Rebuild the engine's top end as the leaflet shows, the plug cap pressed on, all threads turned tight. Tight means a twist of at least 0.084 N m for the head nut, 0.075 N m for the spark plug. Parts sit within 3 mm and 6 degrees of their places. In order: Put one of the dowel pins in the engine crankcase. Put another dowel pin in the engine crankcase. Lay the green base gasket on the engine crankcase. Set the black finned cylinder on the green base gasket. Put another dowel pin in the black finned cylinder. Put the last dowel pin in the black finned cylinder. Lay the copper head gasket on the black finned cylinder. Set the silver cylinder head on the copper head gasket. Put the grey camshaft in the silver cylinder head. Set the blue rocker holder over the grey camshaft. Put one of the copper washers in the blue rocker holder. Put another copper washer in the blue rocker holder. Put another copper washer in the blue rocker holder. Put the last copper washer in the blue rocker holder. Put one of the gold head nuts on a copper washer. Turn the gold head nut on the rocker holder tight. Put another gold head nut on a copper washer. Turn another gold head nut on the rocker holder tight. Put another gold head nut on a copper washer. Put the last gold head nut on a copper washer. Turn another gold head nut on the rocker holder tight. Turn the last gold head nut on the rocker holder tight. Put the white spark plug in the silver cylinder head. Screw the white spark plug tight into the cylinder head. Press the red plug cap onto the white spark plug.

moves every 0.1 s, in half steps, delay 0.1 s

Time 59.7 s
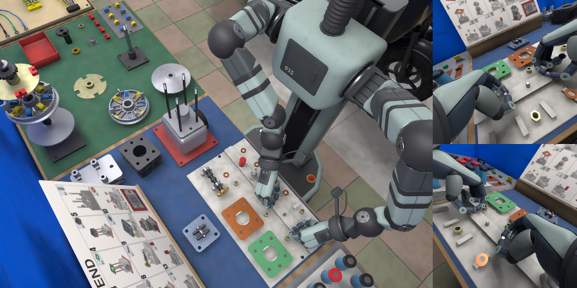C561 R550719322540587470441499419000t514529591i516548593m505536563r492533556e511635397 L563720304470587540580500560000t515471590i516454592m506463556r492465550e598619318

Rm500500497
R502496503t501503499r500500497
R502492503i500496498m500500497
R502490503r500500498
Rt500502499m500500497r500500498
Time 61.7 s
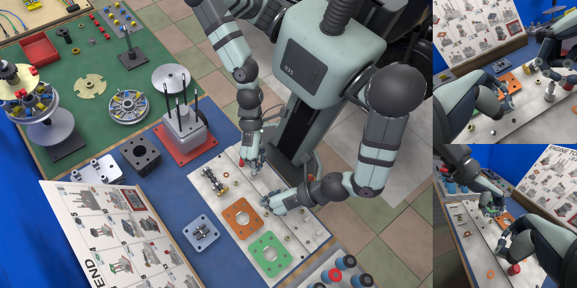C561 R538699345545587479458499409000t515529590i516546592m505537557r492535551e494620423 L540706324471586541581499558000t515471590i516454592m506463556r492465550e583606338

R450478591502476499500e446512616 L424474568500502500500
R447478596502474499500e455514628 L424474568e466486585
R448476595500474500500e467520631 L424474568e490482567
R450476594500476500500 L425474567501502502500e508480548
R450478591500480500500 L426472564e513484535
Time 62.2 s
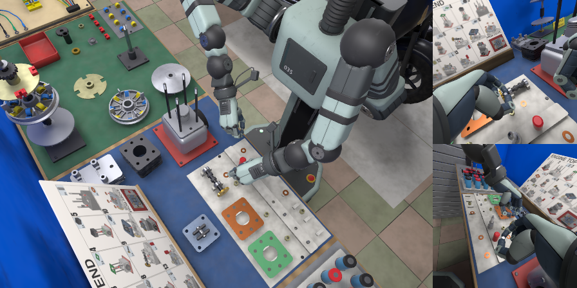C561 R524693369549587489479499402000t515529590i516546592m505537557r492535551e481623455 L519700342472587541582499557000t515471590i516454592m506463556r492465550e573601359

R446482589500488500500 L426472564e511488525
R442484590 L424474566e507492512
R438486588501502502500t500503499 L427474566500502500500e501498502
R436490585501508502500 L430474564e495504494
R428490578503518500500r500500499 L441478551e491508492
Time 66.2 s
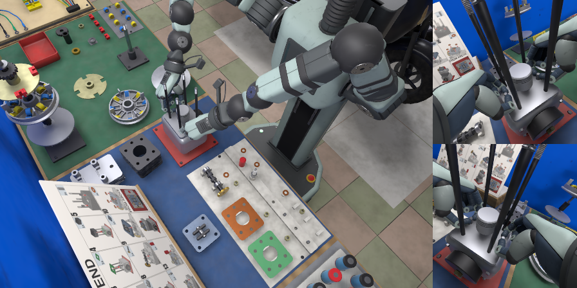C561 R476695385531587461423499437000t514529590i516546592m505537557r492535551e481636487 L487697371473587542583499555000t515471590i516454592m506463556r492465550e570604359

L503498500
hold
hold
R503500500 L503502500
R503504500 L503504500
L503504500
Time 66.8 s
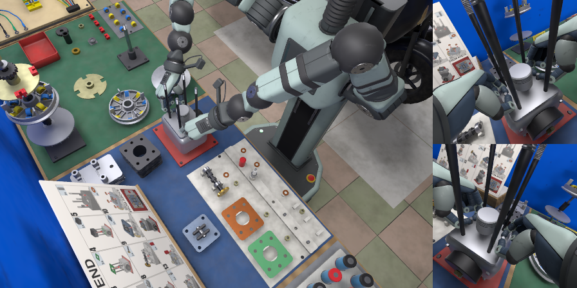C561 R476695385531587461423499437000t514529590i516546592m505537557r492535551e481636487 L487697372473587542583499555000t515471590i516454592m506463556r492465550e569604359

hold
hold
hold
Rt500501500i500499499 Lt500499500i500502499
Rt501500500i500499500 Lt501500500i500501500
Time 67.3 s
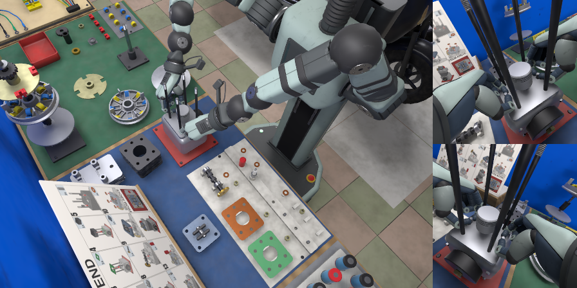C561 R476696385531587461423499437000t514529590i516546592m505537557r492535551e481636487 L487698372473587542583499555000t515471590i516454592m506463556r492465550e569604359

Rt500499500i500501500 Lt500501500i500499500
hold
Rt500499500i500501500 Lt500501500i500498500
Rt500498500i500502500 Lt500501500
Rt500495500i500505499 Lt500505500i499495500
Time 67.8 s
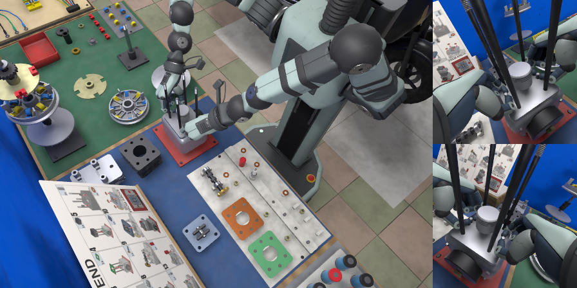C561 R476696385531587461423499437002t514528590i516548592m505537557r492535551e481636487 L487698372473587542583499555002t515472591i515453592m506463556r492465550e569604359

Ri499506499m500500503r500499502 Lt500504500i499493500m500500503r500501503
Rt500498500m500500504r500499504 Lt500502500i499493499m500500505r500501504
Rt500501500m500500504 Li499494500r500501504
R500492503m500500503r500500503 L505490496t500499500i500496500m500500503
R495478511 L512476489i500498500
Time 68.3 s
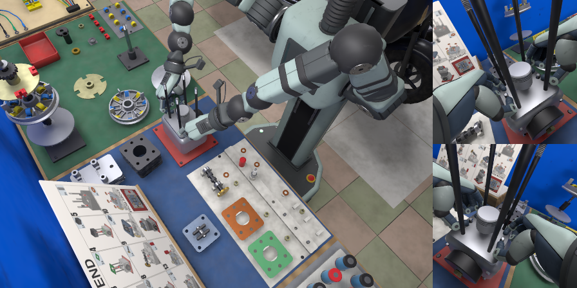C561 R476696385531587461423499437009t514524590i515554591m505537560r492534554e481636487 L487698372473587542583499555009t515476591i514445591m506463560r492466554e569604359

R488468521 L521470477i500501500m500500501r500500501
R481470531m500500501 L530470466i500503500
R477476537 L534476458499500498500
R474480536 L537484453
R480486527 L544496445495500496500
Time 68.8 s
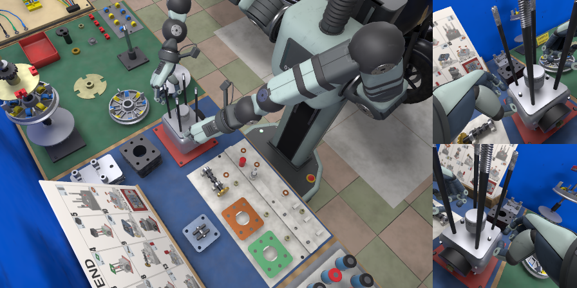C561 R471690392531587461422499437008t514525590i515554591m505537562r492534555e484639494 L493691365473587542583499555008t515475591i515445592m506463562r492466555e577600355

R492492513 L555510433490498493500
L563520424487498492500
L568522417486498491500
L570522416485498489500
L570524416485498489500
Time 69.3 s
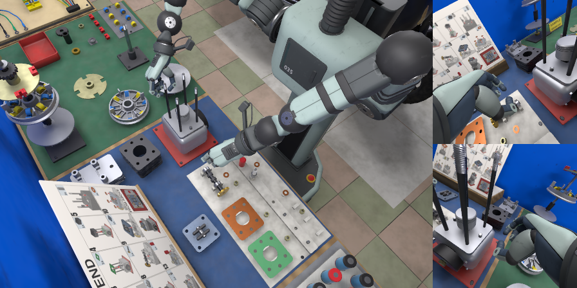C561 R468688395531587461423499437008t514525590i515554591m505537562r492534555e485641498 L507694346478592534583499556008t515475591i515446592m506463562r492466555e586598348

L568524417485498489500
L568524417485498489500
L568524417485498489500
L568524417486498491500
L568524417486498491500
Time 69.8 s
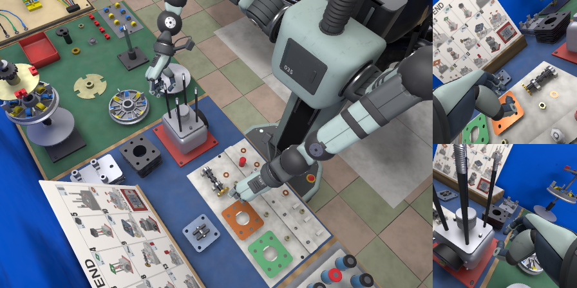C561 R468688395531587461423499437008t514525590i515554591m505537562r492534555e485641498 L525701323487597520582499558008t515475591i515446592m506463562r492466555e595599340

L570524416485498489500
L570524416485498489500
L568524417485498489500
L560522426486498491500
L549518442488498494500
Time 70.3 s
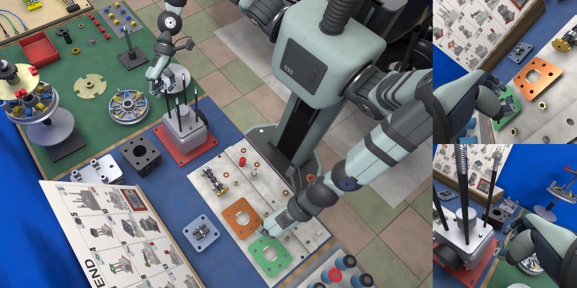C561 R468688395531587461423499437008t514525590i515554591m505537562r492534555e485641498 L544708300496600506581499559008t515475591i515446592m506463562r492466555e602603332

L534510462492498496500
L515504484
hold
hold
L501498502
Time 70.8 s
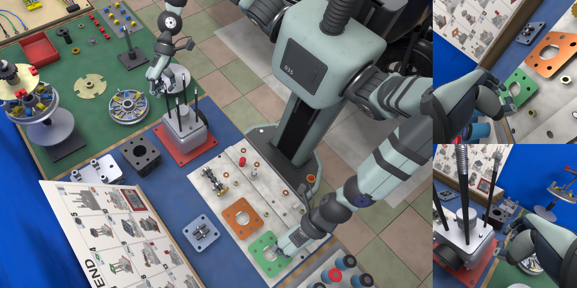C561 R468688395531587461422499437008t514525590i515554591m505537562r492534555e485641498 L551711291500600500580500560008t515475591i515446592m506463562r492466555e604605329

hold
hold
R501498502
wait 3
Rt500499501i499501502
Rt500494508i498508509
Rt500484513i497521513
Rt501471512i498529510
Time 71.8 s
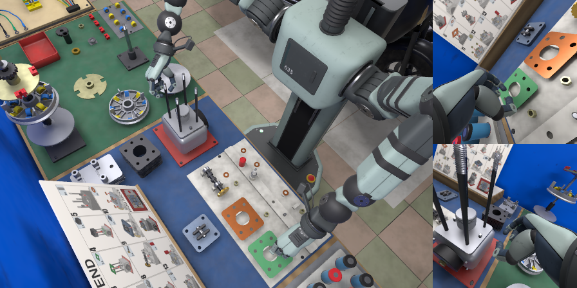C561 R468688395531587461423499437014t514522595i513559598m505537562r492534555e485641498 L551711291500600500580500560008t515475591i515446592m506463562r492466555e604605329

Rt499473506i500524503
Rt498480500i501512499
Ri501505499
hold
hold
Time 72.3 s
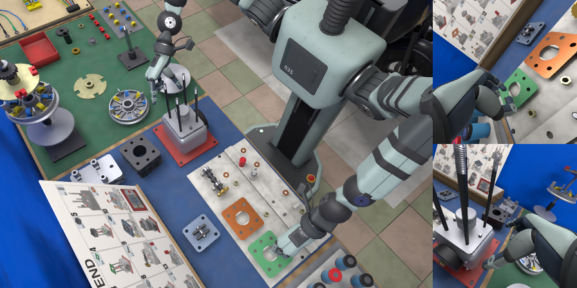C561 R468688395531587461423499437059t513490603i513587604m505537562r492534555e485641498 L551711291500600500580500560008t515475591i515446592m506463562r492466555e604605329

hold
hold
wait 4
L503520500t500503500i500498500
L504540502t499506500i499494500
L503542500t499509500i499492500
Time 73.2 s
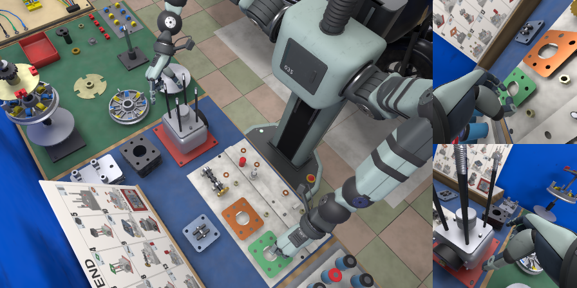C561 R468688395531587461423499437061t513490603i513589604m505537562r492534555e485641498 L551713291500600500580500560010t515476591i515445592m506463562r492466555e604606328

L503534500
L501528502500500500500
L501522502
L501512502
hold
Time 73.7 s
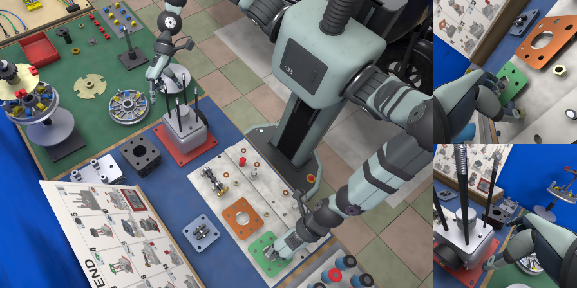C561 R468688395531587461423499437061t513490603i513589604m505537562r492534555e485641498 L551721291500600500580500560021t513484590i514438592m506463562r492466555e600612323

hold
L503500500500500500500
hold
L503498500
hold
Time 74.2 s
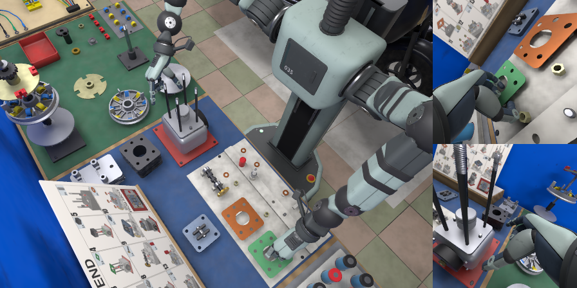C561 R468688395531587461422499437061t513490603i513589604m505537562r492534555e485641498 L551722291500600501580499560021t513484591i514438592m506463562r492466555e600612323

hold
Lt500499500i500501500
Lt501495500i501505500
hold
Li501505500
Lt500498500i500505500
Lt500498500i500505500
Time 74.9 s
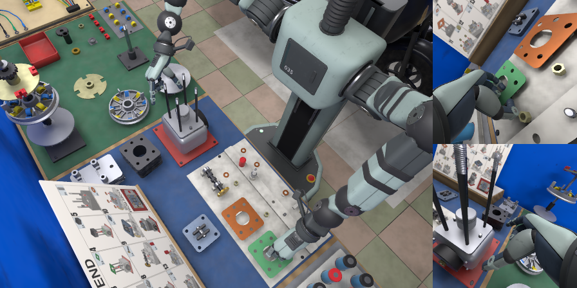C561 R468688395531587461423499437061t513490603i513589604m505537562r492534555e485641498 L551722291500600501580500560014t514480591i515443592m506463562r492466555e600612323

Lt500498500i500505500
Lt500501500i500501500
Lt500498499i501502498r500500499
Lt500495498i501505497m500500497r500500498
Lt500494498r500500497
L501494502
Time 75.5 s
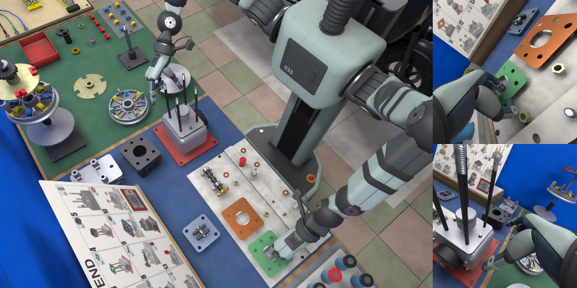C561 R468688395531587461423499437061t513490603i513589604m505537562r492534555e485641498 L551722291500600501580500560010t514478590i515447591m506463561r492466554e600612323

L501488502i501506499m500500497r500500498
L502490499i501503500r500500498
Li501504499m500500497
hold
Li500504498r500499499
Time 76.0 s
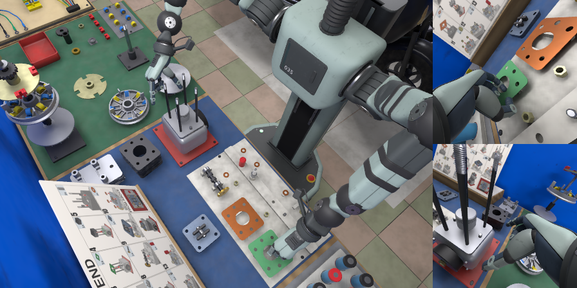C561 R468688395531587461423499437061t513490603i513589604m505537562r492534555e485641498 L551720291500600501580499560007t514476590i516448592m506463556r492466551e601611324

hold
hold
L501500502
L500500503
hold
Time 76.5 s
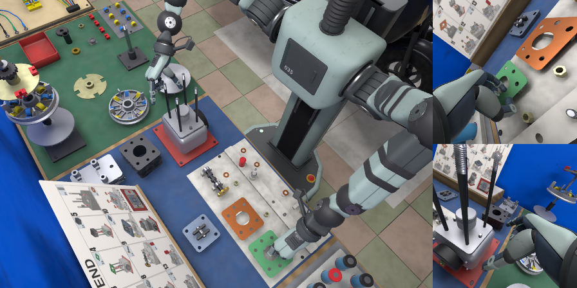C561 R468688395531587461423499437061t513490603i513589604m505537562r492534555e485641498 L551720291500600501580500560007t514476590i515448592m506463556r492465550e601611324

hold
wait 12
R500492500510506490500t500508502i500492502 L503484500
R497486500522512479500t500512502i500489502 L499468506
R498478497530518470500t500514501i500487501 L488456521
R496474498534520465500t500512500i500489500 L475448541
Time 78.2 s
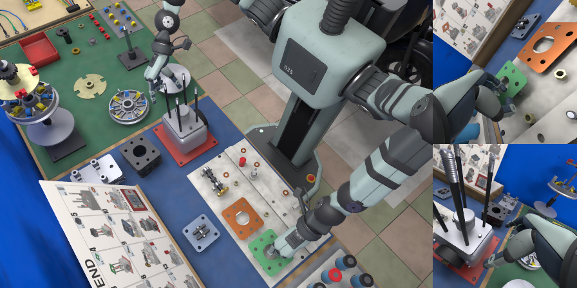C561 R468687395536587466420510440052t513496604i513582605m505537562r492534555e485636494 L550717292500600501580500560007t514476590i515448592m506463556r492465550e601609326

R494474499536522461500t500510500i500490500 L461440558
R494476499535524460500t500510500i500490500 L452436573
R494476499532524459500t500510500i500489500 L450436577
R496476501526524458500t500510500i500489500 L451436578
R497478502520522463500t500508500i500495500 L450436577
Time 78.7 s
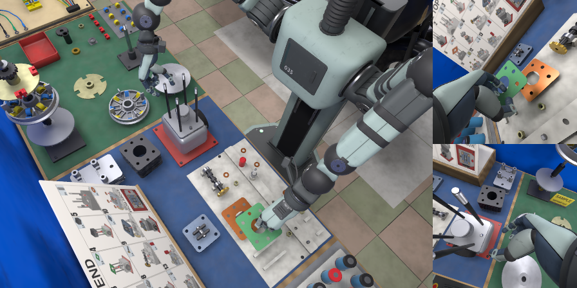C561 R467680395561577482423554468026t513513605i513565606m505537562r492534555e485620473 L540702307500600500580500560007t514476590i515448592m506463556r492465550e597597343

R500480503516522468500t500502500i500496500 L451436578
R500478503514524468500t500500499 L451436578
R498476501510526463500t500503499i500493499m500500499 L450436577
R497474502509530461500t500501500i500499500m500499500e504492462 L448436575e510490535
R497474502507532462500t500501500i500498499m500499500e505494474 L448436575e519496499
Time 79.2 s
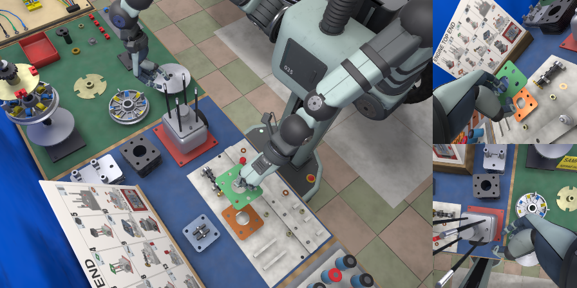C561 R466673395580555476442581493015t513519604i513557605m505537562r492534555e485617460 L526685328501600500580499560007t514476590i515448592m506463556r492465550e595590365

R501474502504530468500t500501500i500502500m500500501 L453436574e511498492
R502480503501526474500t500501500 L453436574e498500504
R499476506498532477500 L451436578e487502517
R499470506495540474500e489524555 L451438578500502500500e478502524
R502466506494548475500e488532581 L451438576e470504517
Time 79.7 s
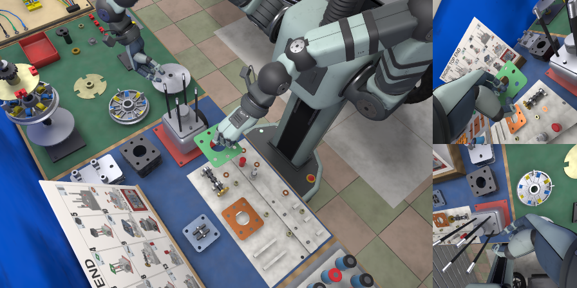C561 R465666395582532453468594508014t513521604i513557605m505536563r492534555e484618460 L512668348501600500580499560007t514476590i515448592m506463556r492465550e597589368

R505464506493550478500e488544588 L453442572e463508507
R505468504495544484500 L464456559e464512504
R504476499496534488500 L472472543e466512505
R503486498498520494500 L476484538e464514504
L474492542e458516506
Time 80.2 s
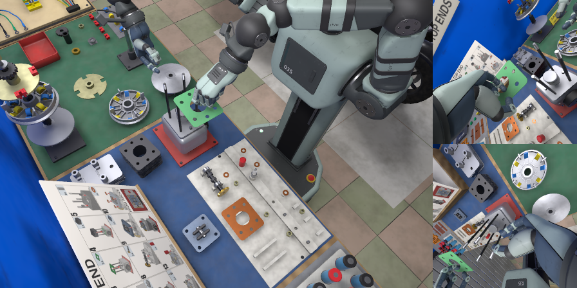C561 R465658396562514423490599511013t513521604i513557605m505536563r492534555e482628480 L500655366501600500580499560007t514476590i515448592m506463556r492465550e589591371

L470496544e455518513
L473498545e456518518
L476500542e460520517
L480502537e462520516
L481506531e465520516
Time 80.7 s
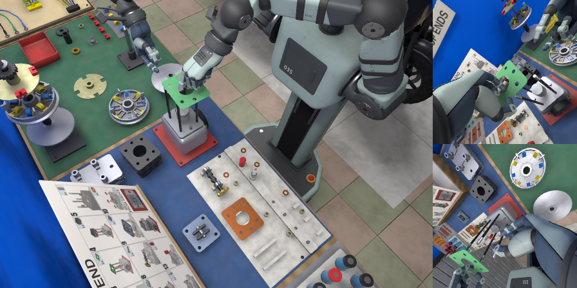C561 R464657396559514421492599511013t513521604i513557605m505536563r492534555e482629482 L492654377501600500580499560007t514476590i515448592m506463556r492465550e579595374

L485510526e470518517
R504498499 L492506516
hold
hold
hold
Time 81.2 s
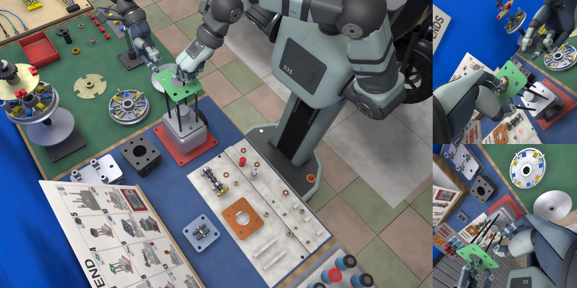C561 R464657396559514421492599511013t513521604i513557605m505536563r492534555e482629482 L488655383501600500580499560007t514476590i515448592m506463556r492465550e573599377

hold
hold
hold
L504498499
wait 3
L504512499499496498500
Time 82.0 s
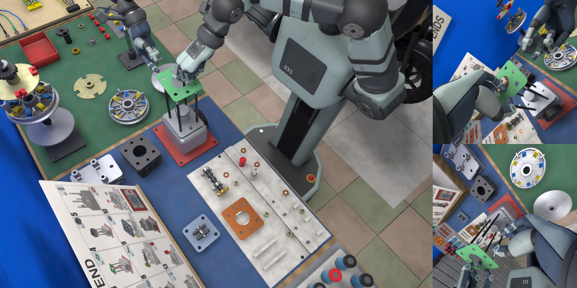C561 R465657396559514421492599511013t513521604i513557605m505536563r492534555e482629482 L488655383501600500580499560007t514476590i515448592m506463556r492465550e574599377

L504522499498494497500
L504520499e484510499
Le488506494
L504502499
hold
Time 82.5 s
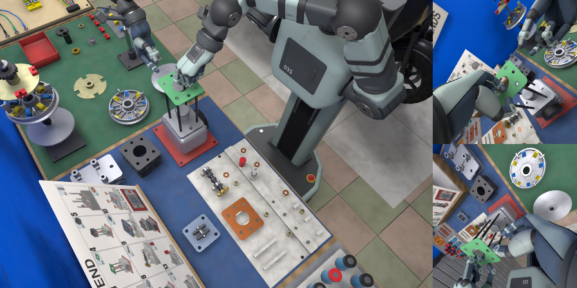C561 R464657396559514421492599511013t513521604i513557605m505536563r492534555e482629482 L489659383502600499579499562007t514476590i515448592m506463556r492465550e571600377

hold
hold
L503492500
L503486500
L504488499
L504494499
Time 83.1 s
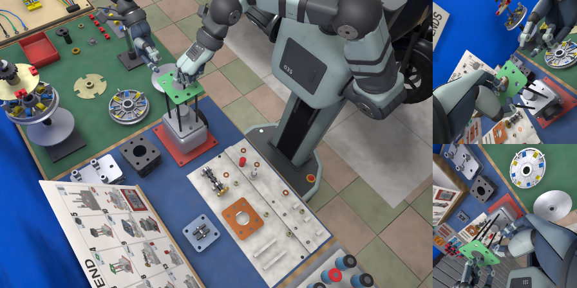C561 R464657396559514421492599511013t513521604i513557605m505536563r492534555e482629482 L489657383502600499579499562007t514475590i515448592m506463556r492465550e572600378

hold
hold
E498499
E481491
E454477
E427464
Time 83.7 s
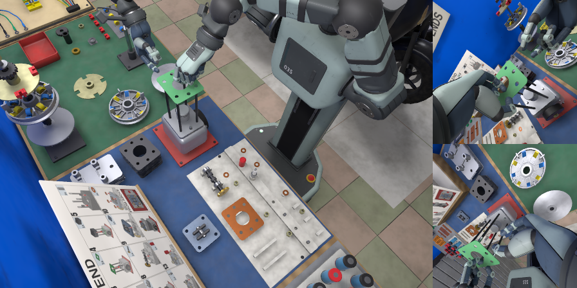C561 R465657396559514421492599511013t513521604i513557605m505536563r492534555e482629482 L489657383502600499579499562007t514475590i515448592m506463556r492465550e572600378

E418459
E431466
hold
hold
hold
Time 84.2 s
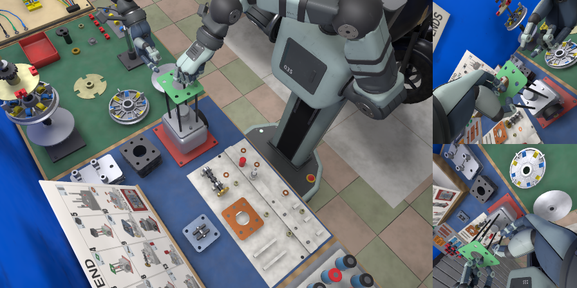C561 R465657396559514421492599511013t513521604i513557605m505536563r492534555e482629482 L489657383502600499579499562007t514475590i515448592m506463556r492465550e572600378

hold
hold
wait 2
L503506499
L503512499499500502500
L503514499
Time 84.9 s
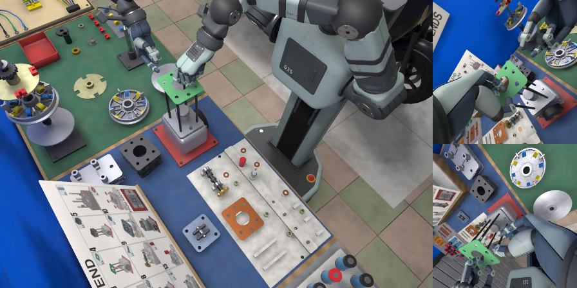C561 R465657396559514421492599511013t513521604i513557605m505536563r492534555e482629482 L489658383502600499579499562007t514475590i515448592m506463556r492465550e572600378

L503510499
L504506500
hold
hold
hold
R518502478
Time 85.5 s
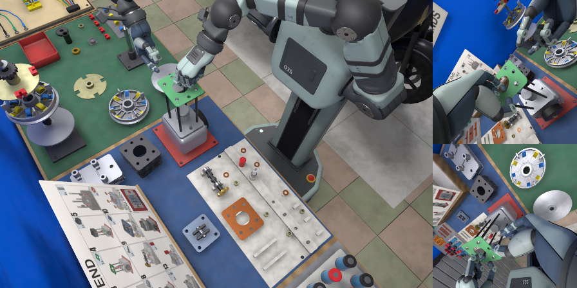C561 R465657396559514421492599511013t513521604i513557605m505536563r492534555e482629482 L489660383502600498579500562007t514475590i515448592m506463556r492465550e571600377

R533504457
R538504453498500499500
R532500463
R520500479
hold
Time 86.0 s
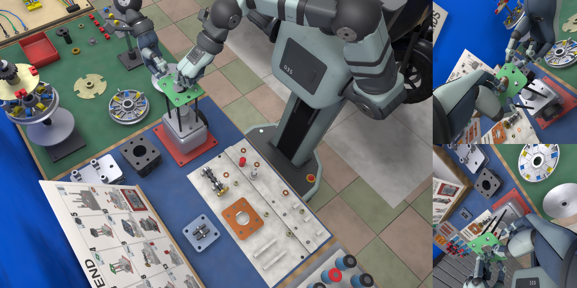C561 R471658387559513421492599510013t513521604i513557605m505536563r492534555e480631480 L489660382502600499579500562007t514475590i515448592m506463556r492465550e571600377

hold
hold
Rt500501500i500499500
Rt500504500i500496500
Rt500504500
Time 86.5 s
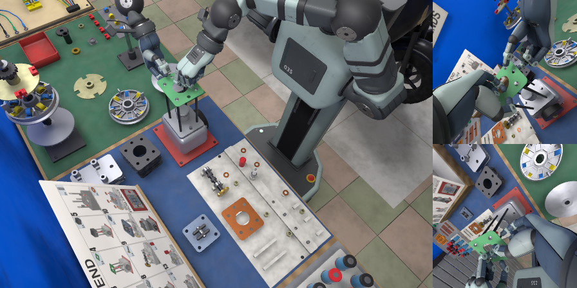C561 R471658386559513420492599510013t513521604i513557605m505536563r492534555e480631480 L489660383502600498579500562007t514475590i515448592m506463556r492465550e571600377

Rt500504500i500496500
Rt500504500i500496500
Ri500496500
Rt500504500i500495500
Rt499504500i500495500
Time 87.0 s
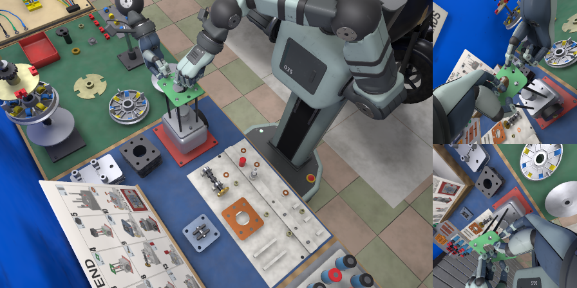C561 R471658386559513420492599510004t513527604i513551605m505536563r492534555e480631480 L489660383502600498579500562007t514475590i515448592m506463556r492465550e571600377

Ri500495500
Rt500504500i501495500
Rt500504500i501495499
Rt500504500
Ri500499500
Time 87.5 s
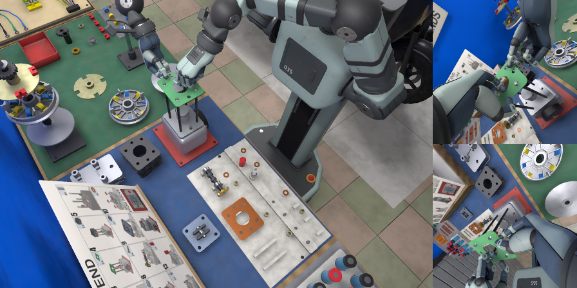C561 R471658386559513420492599510000t513532605i514544605m505536563r492534555e480631480 L489660383502600498579500562007t514476590i515448592m506463556r492465550e571600377

Rt500504499i500496499m500500499
Rt501507497i501491497m500500497r500500498
Rt501510496i502487495
Rm500500497r500500497
Rt501511496m500500497
Rr500500498
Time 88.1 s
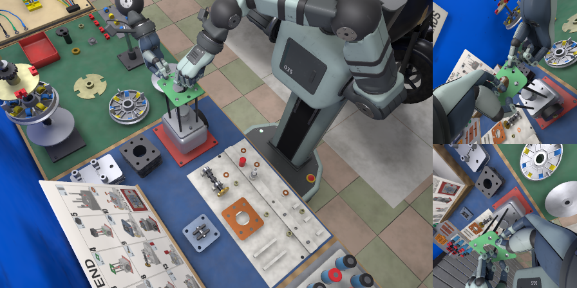C561 R471658386559513420492599510000t513534604i514543605m505537559r492534553e480631480 L489660383502600498579500562007t514476590i515448592m506463556r492465550e571600377

Rm500500497r500500498
Rr500500498
hold
Rm500500498r500500498
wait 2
Rm500501498r500501498 Lt500499499i500503498m500500501
Lt500503500i500497500m500500504r500500502
Lt500506499i499491500m500500505r500501505
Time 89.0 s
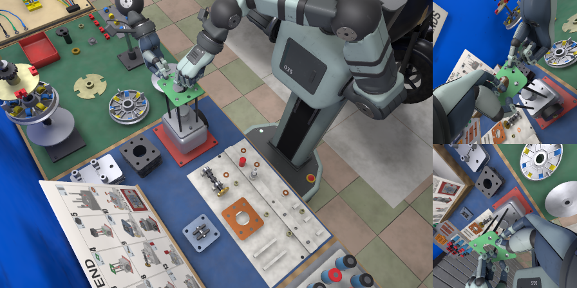C561 R471658386559513420492599510000t513534604i514543605m505537554r492535548e480631480 L489660383502600498579500562007t514476590i515448591m506463556r492465550e571600377

Lt500508501i499488500m500500505
Lt500508501i499491500
Lt499504501
Lr500500501
hold
L503492499
